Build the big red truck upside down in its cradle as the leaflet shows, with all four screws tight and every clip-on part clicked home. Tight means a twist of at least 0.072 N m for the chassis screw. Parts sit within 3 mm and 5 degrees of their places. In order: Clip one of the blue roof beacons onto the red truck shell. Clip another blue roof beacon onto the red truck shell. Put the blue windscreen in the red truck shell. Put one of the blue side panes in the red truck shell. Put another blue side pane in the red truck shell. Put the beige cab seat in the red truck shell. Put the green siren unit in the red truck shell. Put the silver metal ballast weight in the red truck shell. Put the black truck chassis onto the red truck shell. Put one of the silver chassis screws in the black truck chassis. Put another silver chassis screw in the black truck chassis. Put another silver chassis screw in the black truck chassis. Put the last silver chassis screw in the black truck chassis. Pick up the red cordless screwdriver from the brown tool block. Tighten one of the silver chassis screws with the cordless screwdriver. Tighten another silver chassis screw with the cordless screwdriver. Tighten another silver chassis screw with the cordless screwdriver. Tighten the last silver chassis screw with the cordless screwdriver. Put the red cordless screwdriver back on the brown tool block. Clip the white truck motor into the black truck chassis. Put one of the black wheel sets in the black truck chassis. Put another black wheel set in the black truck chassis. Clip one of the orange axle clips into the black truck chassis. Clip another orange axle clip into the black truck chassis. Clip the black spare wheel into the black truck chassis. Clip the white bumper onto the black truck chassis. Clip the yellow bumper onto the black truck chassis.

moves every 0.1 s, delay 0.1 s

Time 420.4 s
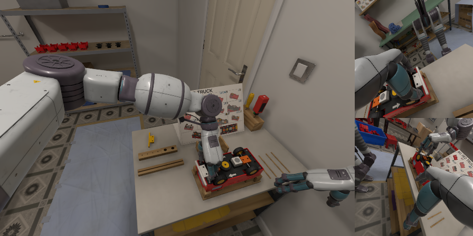C541 R614635301500600500406500535119t518481650i531640650m506643653e671544195 L528632327498600498473501596041t521485653i521402655m509444585e424542334

L500501502i500501500m500501506
Lt500498500m500501506e502496500
hold
hold
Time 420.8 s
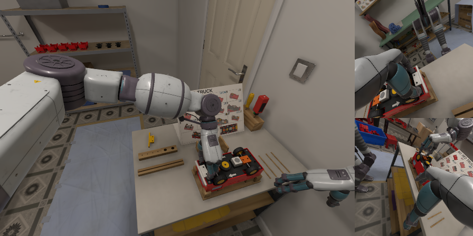C541 R614635302500600500406500535119t518481650i531640650m506644653e671544195 L528632327498600498473501596036t521481653i521403655m508446592e424541334

Lt500499500i500502500m500500501
Lt500496500i500505500
hold
Lt500496500i500505500
